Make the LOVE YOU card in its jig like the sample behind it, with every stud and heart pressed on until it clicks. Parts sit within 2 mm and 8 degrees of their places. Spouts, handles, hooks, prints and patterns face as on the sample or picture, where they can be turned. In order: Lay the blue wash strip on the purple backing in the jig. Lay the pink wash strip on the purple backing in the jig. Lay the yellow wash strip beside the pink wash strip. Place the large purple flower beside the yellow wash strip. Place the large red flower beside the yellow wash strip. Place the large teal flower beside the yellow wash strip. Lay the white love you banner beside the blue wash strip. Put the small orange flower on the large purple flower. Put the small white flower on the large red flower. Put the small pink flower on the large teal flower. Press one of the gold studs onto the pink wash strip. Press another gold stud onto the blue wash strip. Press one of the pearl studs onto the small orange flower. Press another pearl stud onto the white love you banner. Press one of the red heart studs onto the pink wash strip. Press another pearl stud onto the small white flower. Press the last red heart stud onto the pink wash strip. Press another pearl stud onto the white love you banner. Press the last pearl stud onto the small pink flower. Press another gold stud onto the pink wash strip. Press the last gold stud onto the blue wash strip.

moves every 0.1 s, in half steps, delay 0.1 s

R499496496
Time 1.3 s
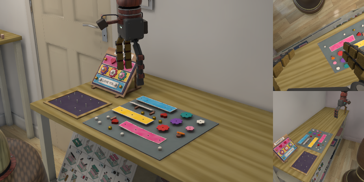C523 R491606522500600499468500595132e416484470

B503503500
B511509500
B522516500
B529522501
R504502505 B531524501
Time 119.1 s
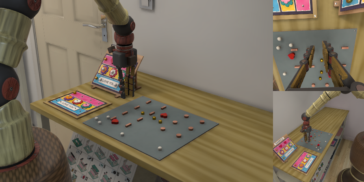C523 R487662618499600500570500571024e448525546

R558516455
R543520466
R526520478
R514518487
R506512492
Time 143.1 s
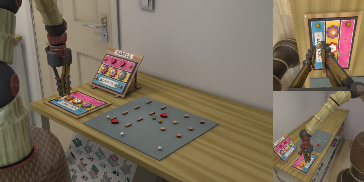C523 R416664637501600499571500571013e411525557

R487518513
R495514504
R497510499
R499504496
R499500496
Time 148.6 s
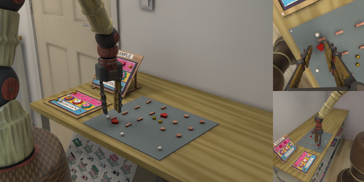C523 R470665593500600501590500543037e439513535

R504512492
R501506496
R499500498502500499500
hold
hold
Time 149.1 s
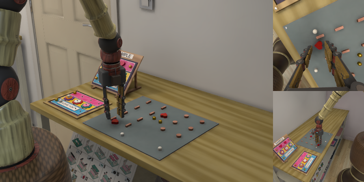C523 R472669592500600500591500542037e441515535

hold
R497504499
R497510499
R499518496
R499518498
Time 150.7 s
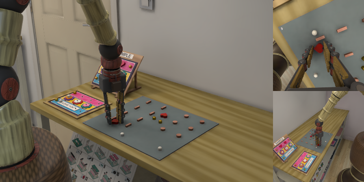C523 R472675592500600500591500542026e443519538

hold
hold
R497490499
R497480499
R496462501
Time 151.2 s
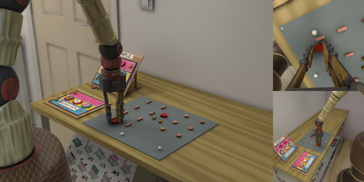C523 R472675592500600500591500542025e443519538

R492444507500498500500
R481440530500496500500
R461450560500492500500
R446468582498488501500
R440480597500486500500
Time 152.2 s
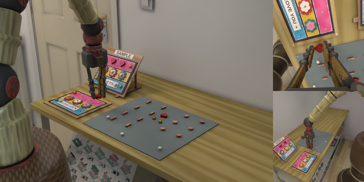C523 R453661623500600499583500556025e430520549

R440504595503484501500
R443508587503486501500
R451512578502486499500
R458518563502488499500
R468522547503490501500
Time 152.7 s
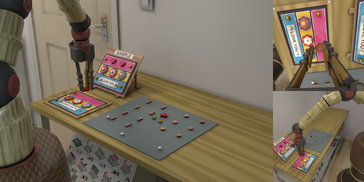C523 R437664649500600499574500567025e421535564

R481522530503492501500
R489520517
R494516506502498499500
R496510501
R499504496
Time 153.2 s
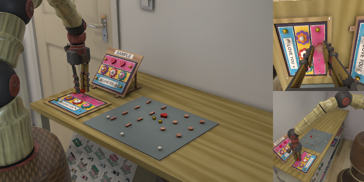C523 R433670656500600500571500571025e420541568

R501500496
R501498496
hold
hold
hold
R499502496
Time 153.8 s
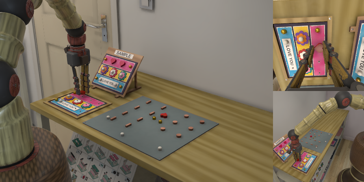C523 R433671656500600500571500571025e420542568

R501506496
R501508496
R502508495
R501508496
R499506496
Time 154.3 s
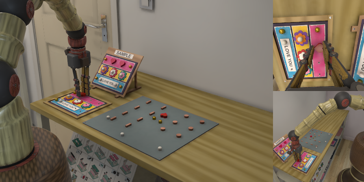C523 R434673655500600500571500571025e421543569

hold
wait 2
R499506496
R499514496
R498522494
R498526494
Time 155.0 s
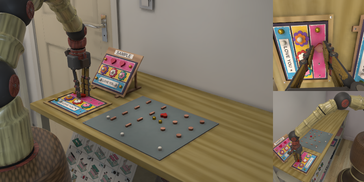C523 R434674655500600500571500571025e421544569

R498528494
hold
hold
R499510496
R499498496500500500510
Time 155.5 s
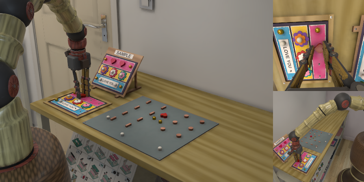C523 R433675655500600500571500571025e421545570

R499496498500500500508
hold
hold
hold
R498496494
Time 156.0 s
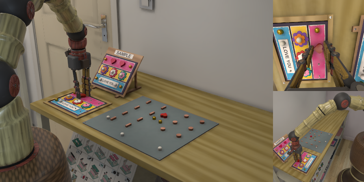C523 R434675655500600500571500571033e421544569

R498494494
R498484494
R499470496500500500491
R503450490
R509440478
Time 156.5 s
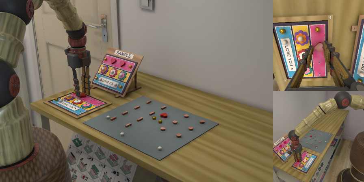C523 R434671655500600500571500571027e421542568

R525442449
R540456419
R552472400
R555482394
R554490393
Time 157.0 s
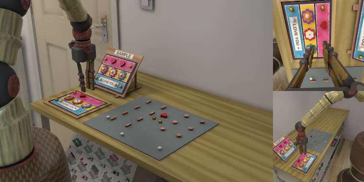C523 R443661638500600501571500571025e424527557

R552490393
R554492393
R554494393
R554498393
R554500393
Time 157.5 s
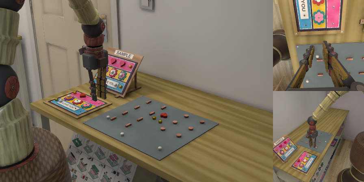C523 R457660611500600501571500571024e431515542

R555500394
R555502394
R555504396
R551508398
R548510407
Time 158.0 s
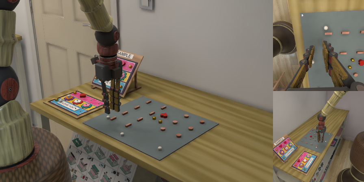C523 R471661584499600501571500571025e438509528

R543514415
R534518433
R525520449
R515520469
R507518483
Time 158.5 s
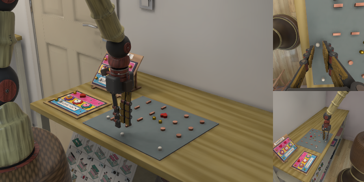C523 R480666566499600500571500571025e444508521

R503512490499500498500
R501506496
hold
R499498498
hold
hold
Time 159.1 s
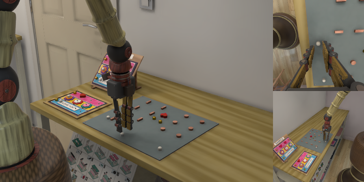C523 R481669565500600500571500571024e446510522

hold
R497504499
R497512497
R497520497
R499520498
R499518498
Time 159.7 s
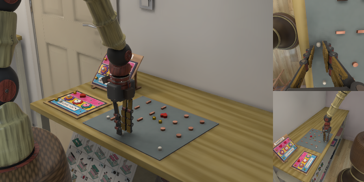C523 R480672565500600500571500571025e447512523

R499512498
R499506496
R499500498
hold
R499496498500500500476
hold
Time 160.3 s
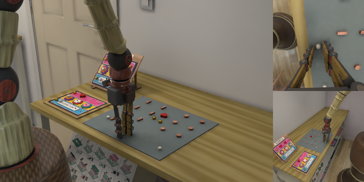C523 R481675565500600500571500571025e449514525

hold
hold
hold
hold
hold
hold
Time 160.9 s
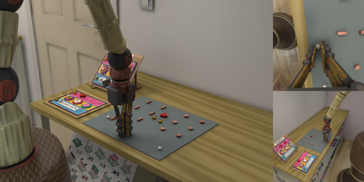C523 R481675565500600500571500571013e449514525

R499494498
R499484498
R497472499
R493452504
R484440516
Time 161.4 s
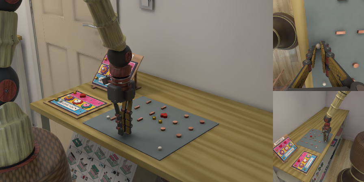C523 R480672565500600500571500571013e448512524

R467442545
R447458573
R437474594
R433484599
R432488597
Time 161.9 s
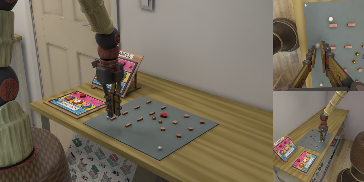C523 R469661582501600499571500571013e438508526

R431492596
R431494596
R432496597
R434500597
R434502597
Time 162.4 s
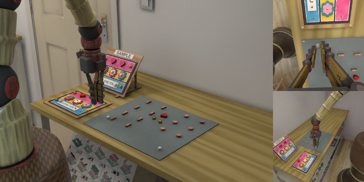C523 R452660607501600499571500571013e430512538

R433504595
R434504592
R440510584
R450514574
R459518559
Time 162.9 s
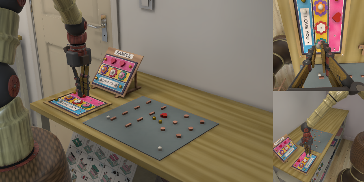C523 R436663631501600499571500571013e422522552

R468518543
R481518525
R489518512
R497512503
R499508498
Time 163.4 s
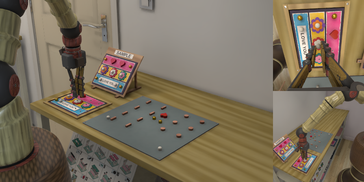C523 R430668640500600500571500571013e419530560

R499502498
R499500496
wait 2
R499496498
hold
Re500502513
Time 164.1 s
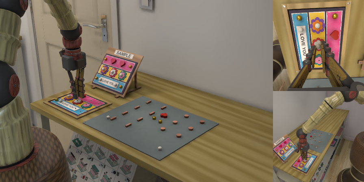C523 R431670640500600500571500571013e419531560

hold
R499498496
R501502496
R500506494
R502508493
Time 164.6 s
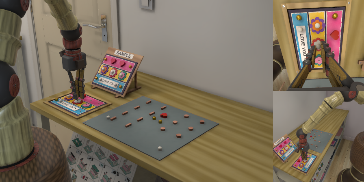C523 R431670640500600500571500571013e419531561

R501508496
R501506496
R499504498
hold
hold
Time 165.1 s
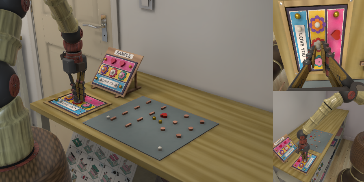C523 R431673640500600500571500571013e420533562

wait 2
R499506496
R499514496
R498522494
R498528494500500500500
hold
